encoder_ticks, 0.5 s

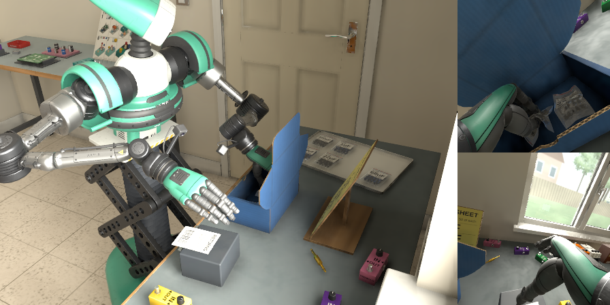R joints 57 80 -50 123 37 -42 81, 577 -261 989, 45 34 -82, 89 -26 38, 96, tips 15 -12 123, 21 106 124, 4 106 125, -13 107 122, -28 104 102. L joints 50 26 -59 114 7 -95 68, 514 45 842, 14 2 -99, -98 -14 -14, 0, tips 13 -31 124, 21 -46 124, 4 -47 126, -13 -47 122, -28 -49 109. Torso joints 212. Base. Camera 1118 -869 1598, -56 67 -49, 78 62 -4
2701,2953,1481,3442,2467,1569,2971,96,15,-12,123,21,106,124,4,106,125,-13,107,122,-28,104,102,2620,2348,1375,3350,2125,970,2821,0,13,-31,124,21,-46,124,4,-47,126,-13,-47,122,-28,-49,109,212,0,0,2048

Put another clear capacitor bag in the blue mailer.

2701,2953,1481,3442,2467,1569,2971,96,15,-12,123,21,106,124,4,106,125,-13,107,122,-28,104,102,2609,2352,1370,3343,2115,986,2827,17,15,-28,124,21,-66,125,4,-66,126,-14,-66,122,-28,-68,110,212,0,0,2048
